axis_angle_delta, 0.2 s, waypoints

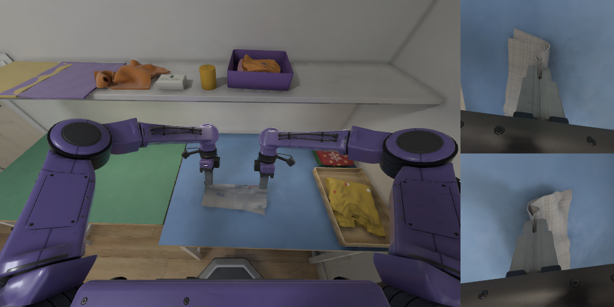R 440 -138 77, -39 3 -92, -92 8 39, 3. L 461 91 77, -40 3 -92, 91 -8 -40, 3. Base. Head 0 50. Camera 127 0 661, 64 0 -77, 0 -100 0

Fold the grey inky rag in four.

right position: 2.6 -0.2 -2.5; rotation: 0.21 0.98 -0.02 2.6; gripper: 0.6
left position: 2.6 -0.2 -2.6; rotation: 0.07 1.00 0.00 2.5; gripper: 0.6
base: 0.0 0.0 0.0
